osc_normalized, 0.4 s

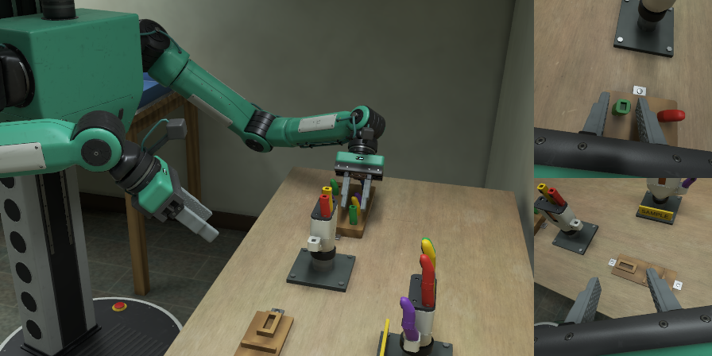R 662 -280 1007, 50 49 -71, 70 -71 0, 58. L 713 214 849, 17 -66 -73, -97 -25 0, 34. Base. Camera 1161 -931 1431, -47 79 -39, 86 51 1

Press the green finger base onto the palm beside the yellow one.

[0.000, 0.000, 0.000, 0.000, 0.000, 0.000, -0.06, -0.001, 0.001, 0.001, 0.000, 0.000, 0.000, 1.00, 0.000, 0.000, 0.000]
